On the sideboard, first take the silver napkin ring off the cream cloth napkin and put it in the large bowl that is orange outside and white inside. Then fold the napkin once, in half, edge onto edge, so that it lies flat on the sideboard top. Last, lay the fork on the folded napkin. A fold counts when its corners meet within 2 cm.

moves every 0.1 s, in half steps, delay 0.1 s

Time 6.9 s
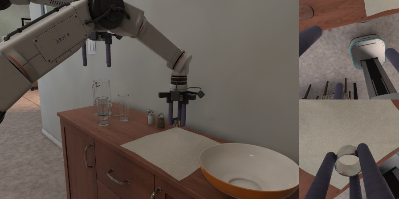C513 R532584486500600500565500424044e470481420 L450528520500600500566500424116e352455506

R536496433e518490476
R545496420
R549498413
R551498410
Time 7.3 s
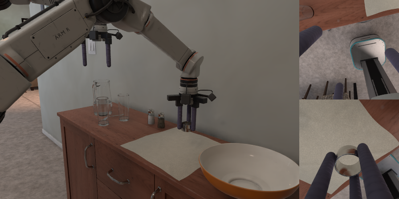C513 R542584470500600500565500424044e474476412 L450528520500600500566500425116e352455506

R550500408
R548498410
R547496411
R550498411
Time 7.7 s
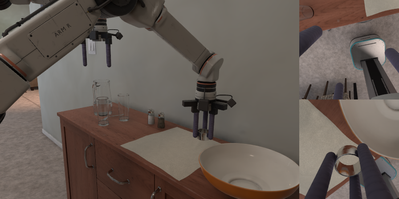C513 R553584450500600500565500424044e480474401 L450528520500600500566500425116e352455506

R550498411
R549498413
R549500413
R549510418
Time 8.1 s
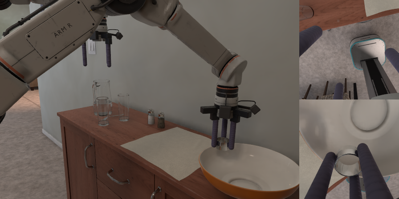C513 R563584433500600500565500424044e485474393 L450528520500600500566500424116e352455506

R546526428
R538548453
R530568478
R523574498
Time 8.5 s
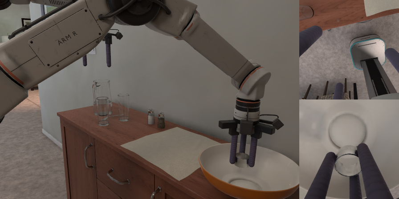C513 R573595420499600500565500424044e494483386 L450528520500600500566500425116e352455506

R516568506
R509554505
R505538504
R502526501
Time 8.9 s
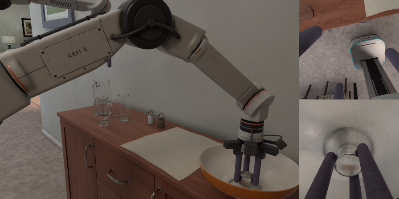C513 R576607421499600500565500424044e498491388 L450528520500600500566500424116e352455506

R500520500501500498510
R500510500
hold
R497496500
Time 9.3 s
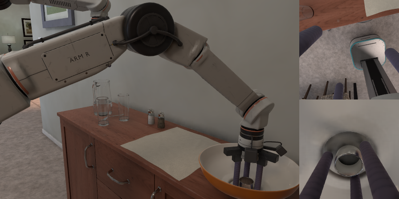C513 R577611421500600500565500424054e499495389 L450528520500600500566500425116e352455506

hold
hold
R497496500
R497496500500500500503
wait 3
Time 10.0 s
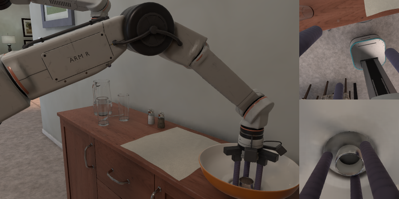C513 R577611421500600500565500424057e499495389 L450528520500600500566500425116e352455506

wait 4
R496496502
hold
hold
hold
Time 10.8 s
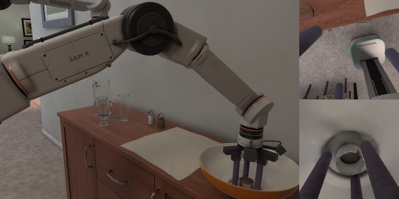C513 R577611421500600500565500424057e499494389 L450528520500600500566500424116e352455506

R494486498
R490470497 L498500499500500500497
R485444495 L501510496500498500500
R481424494 L507524492500494500488
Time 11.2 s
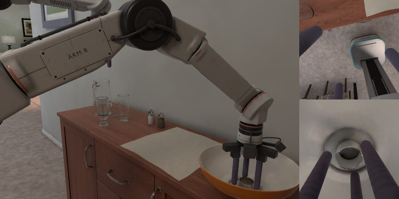C513 R576607421500600500565500424057e498492388 L451529520500600500566500425116e353455505

R474410496 L518548489500488500500
R465408501500498500500 L528568482501484498490
R446428517499488502500 L535584477501482498500e554518504
R428458535499478502500 L539588476500480500489e561524505
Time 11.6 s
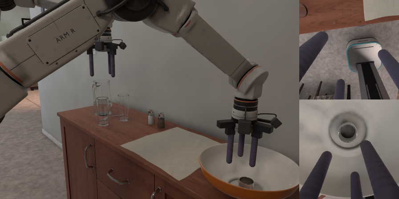C513 R569588421501600501567500426057e491478385 L456541516500600500573500431094e359456505

R419482549499474502500 L542592476498478499500e567524499
R415494556499472502503 L542592476500478497490e568526495
R412500556500470500500 L539592476501478498500e569530493
R411502555500470500500 L539590476501478498489e570534492
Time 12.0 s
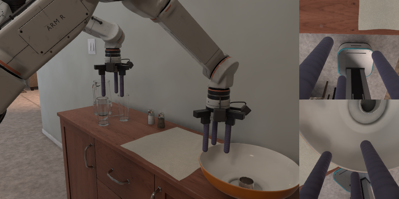C513 R549585434500600500582500443058e480466388 L467565510499600500584501446074e376462504

R413504555500472500500 L541590474500478497500e572538490
R416510555500472500500 L539592476500478497490e571542488
R426532547500476503500 L535596477501478498500e569546488
R442554537500482503500 L530596481501480498500e566550491
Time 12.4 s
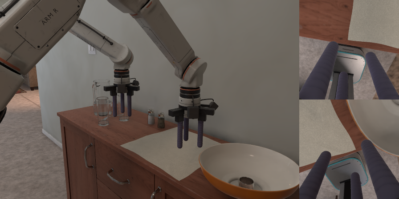C513 R531589445500600500592499462060e473463394 L475586505499600500592501461053e391471501

R466572521502490501500 L525592487500488497500e555552497
R486576507 L515584492e544550501
R494556500 L505560494e529538504
R498532499 L500534497501500498500e517526504
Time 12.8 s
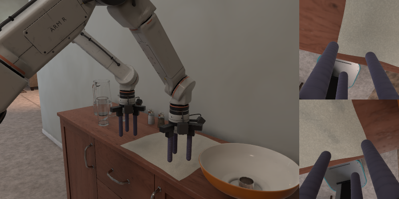C513 R527603448500600500594500466060e476468399 L479603503499600500594501466053e400478500

R497512497 L496514499
hold
hold
hold
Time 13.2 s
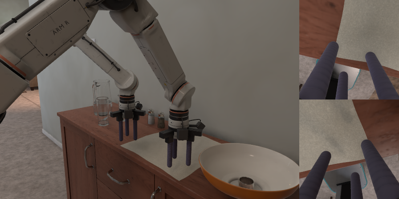C513 R527606448500600500594500466060e478471400 L479606503500600500594500466053e401481500

R499498502
hold
L497496500
R499498502
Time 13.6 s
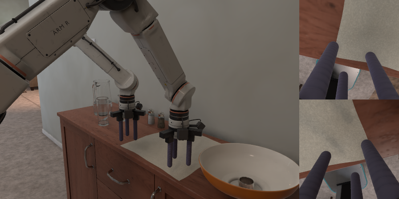C513 R527606448500600500594500466060e478471400 L479606503500600500594500466053e401481500

hold
hold
hold
R497508497498504499500 L501508496500496500500
R495518493498508499500 L505518494500490500500
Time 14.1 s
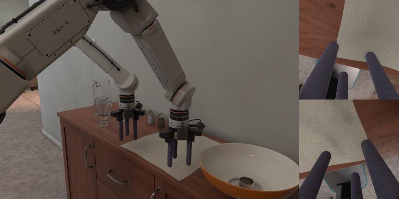C513 R527606448500600500594500466060e478471400 L479606503500600500594500466053e401481500

R497528492500510500500 L507528495500486500500
R497532492500512500500 L508532494500488500500
R497528495500508500500 L504530495500492500500
R498518499 L500520500
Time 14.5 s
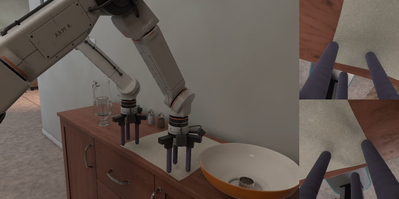C513 R527613447500600500591500458060e479475403 L481613502499600500597501475053e406485498

R498508499 L497508500
R496504499500500500490 L497504497501500498490
R493504502 L500504494
R489504504500500500490 L499504492500500500490
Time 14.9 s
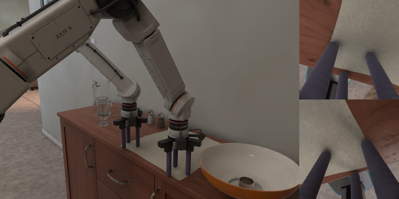C513 R527614447500600500591500458051e479475404 L481614502500600500597500476046e407486497

R486504504500500500490 L499504492500500500490
R486504504500500500490 L499504489500502500490
R486504504500500500490 L499504489500502500490
R486504504500500500490 L499504489500500500490
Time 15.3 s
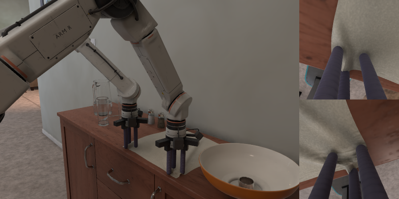C513 R525614448500600500591500457037e478475405 L482614500500600500597500476033e407486497

R489504504500500500490 L501504490500500500490
R486504504500500500490 L499504489500500500490
R486504504500500500490 L499504489500500500492
R486504504500500500491 L501504490500500500493
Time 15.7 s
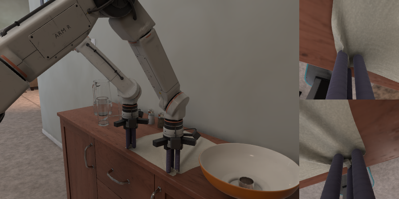C513 R522614449500600500590500457014e477474406 L483614497500600500597500476010e408485495

R490504502500500500494 L498504493500500500495
R494504500500500500495 L498504496500500500495
R497504500500498500495 L497504497500500500495
R497504500500498500495
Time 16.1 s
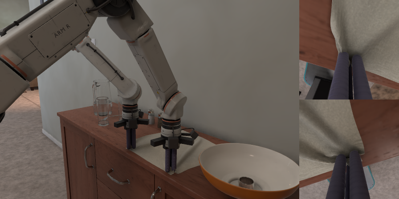C513 R521614450500600500590500457009e476474406 L483614497500600501597500476009e408485494

hold
R496502499 L497502497
R496494499 L495494496
R493482499 L495482493e493498508
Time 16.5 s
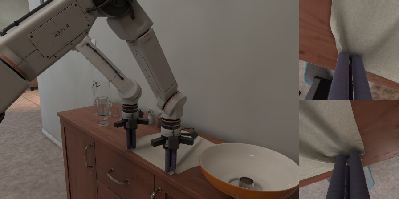C513 R521614450500600500591500458009e476474406 L483614496500600500597500476009e408485494

R489464498 L495464493e489488506
R487452497 L494452492
R490458497 L492458491
R493472499 L494474495
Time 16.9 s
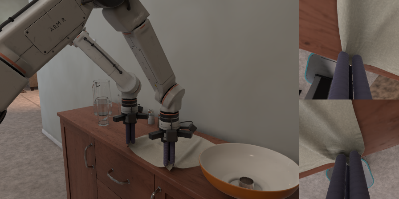C513 R519606449501600500591499458009e472468403 L482606494500600501597500476009e405480494

L498488499
R497498500 L500496500499500502490
hold
hold
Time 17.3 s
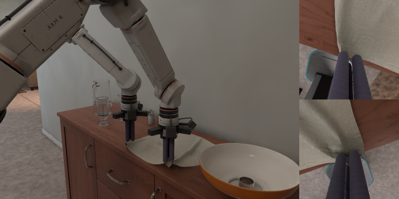C513 R519605449500600500591500458009e472467403 L482605494499600500597501476009e404479494

hold
hold
hold
hold
hold
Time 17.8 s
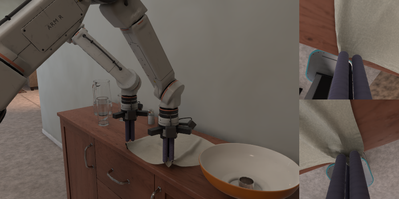C513 R519604449500600500591500458009e472467403 L482604494499600500597501476009e405479494

hold
R497498497
hold
hold
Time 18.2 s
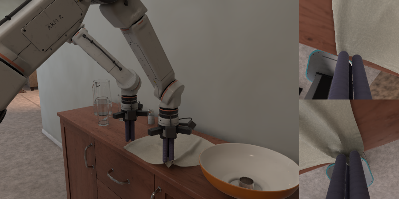C513 R519605449500600500591500458009e472467403 L482604494499600500597501476009e405479494

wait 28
L501500498501502498510
L507504498501502498533
L513508498500504500500
L515512497500504500527
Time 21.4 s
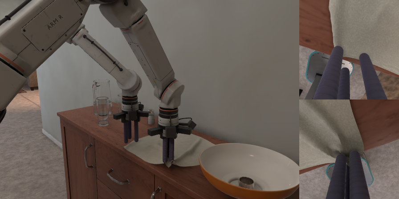C513 R519605449500600500591500458009e472467403 L483605494500600501597500475042e405480493

L515518495500504500500
L512522495
L507526498
L500526500
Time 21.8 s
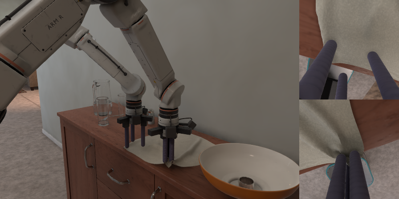C513 R519605449500600500591500458009e472467403 L487611493499600500596501472061e410486493

L497522500
L497518500
L497508500
L497506497498500499490
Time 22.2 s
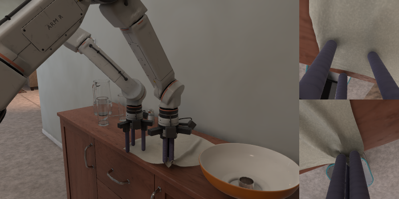C513 R519604449500600500591500458009e472467403 L487614493500600500596501472061e411487493

R500498500 L498506496
L499506489500500500490
L502506486500500500490
L500506484500500500490
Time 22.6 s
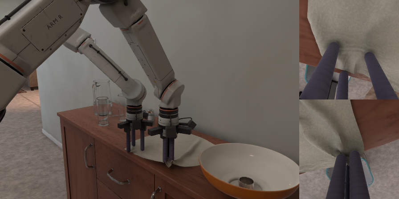C513 R519604449500600500591500458009e472467403 L487614492499600500596501472042e411488492

L499506486501500498490
L499506486500500497490
R497498500 L499506486498500499490
L499506486500500500490
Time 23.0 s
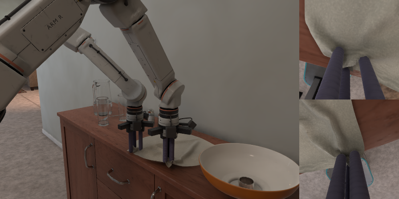C513 R519604449500600500591500458009e472467403 L488614489500600500596500472023e412487491

L499506486500500500490
L499506486498500499490
L499506492498500499493e503514508
L498506496498500499495
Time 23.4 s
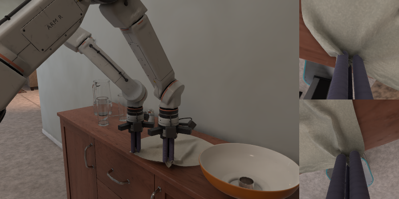C513 R519604449500600500591500458009e472467403 L488614487500600501596500472009e412487490

L497504497500500500495
L497504497500500500495
L497504497498500499495
hold
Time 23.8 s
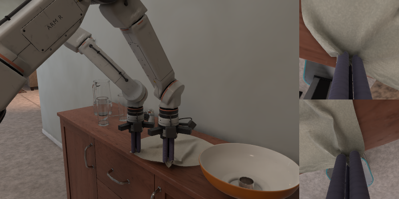C513 R519604449500600500591500458009e472467402 L488614487500600500596500472009e412487490

L496496499
L493486502
L489474506500500500500
L484466510
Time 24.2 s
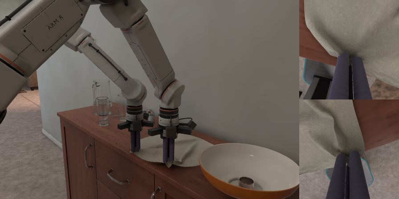C513 R519605449500600500591500458009e472467402 L488612488500600500596500472009e410485490

L480466514
L477468517
L480478514
L485484511
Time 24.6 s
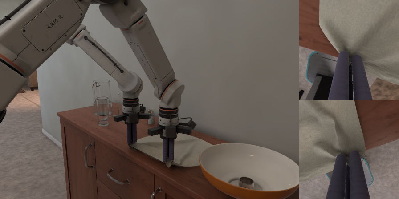C513 R519604449500600500591500458009e472467402 L484606491500600500596500472009e407481492

L489492506
hold
hold
hold
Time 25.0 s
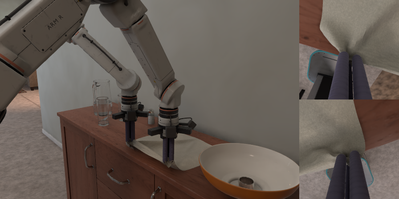C513 R519604449500600500591500458009e472467402 L482604492500600500596500472009e405479493

hold
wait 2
R490494494 L491494492
R479490485 L479490485
R468486473 L467486474e486482498
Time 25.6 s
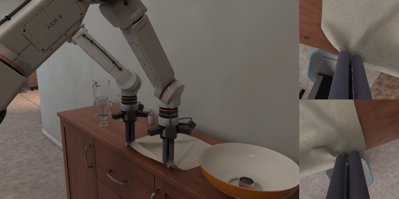C513 R518604448500600500591500458009e471465401 L481604491500600500596500472009e404477492

R459484465 L458484466500500500490e483476496
R455482464 L455484464e482472490
R455484464 L456484465e484474488
R455488464 L455488464
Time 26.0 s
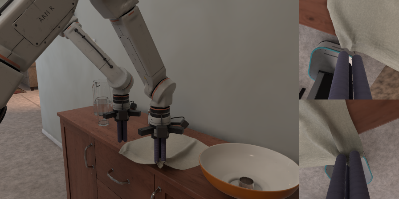C513 R509601441501600500591499458009e465458397 L473601484500600501596500472009e399470489

R456490465 L456490465
R467492471 L465492470
R476494479 L476494479
R487496491 L487496491
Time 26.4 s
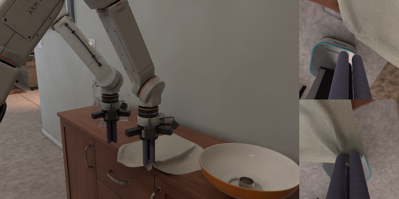C513 R501599434501600500591499458009e461454393 L465599477500600500596500472009e396464485

R494498498 L494498498
hold
hold
hold
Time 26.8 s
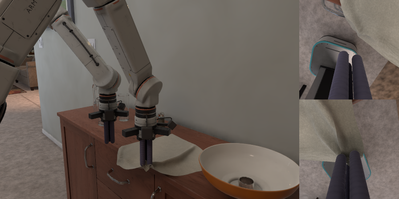C513 R500599433500600500591500458009e460454393 L464599476500600500596500472009e396464485

hold
hold
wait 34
R499506502 L509496508
R498516506 L521490518
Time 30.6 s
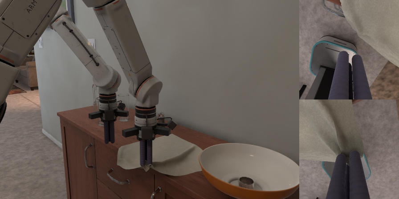C513 R500599433500600500591500458009e461454393 L464599476500600500596500472009e396464485

R498530511 L541486535e509524526
R498538514 L559482551e517534533
R497532513 L573484560501500498500e526544528
R496520507502500501514 L581490559501502496506
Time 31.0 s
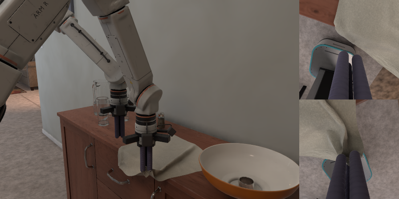C513 R500607436500600499591500458009e464459399 L477596487500600500596500472009e399471491

R496508502 L585498555502502494500
R498500499501500498533 L590506551504502493509
R498496499 L590510548504504493500
R497496500500500500508 L587512549504504493510e545582509
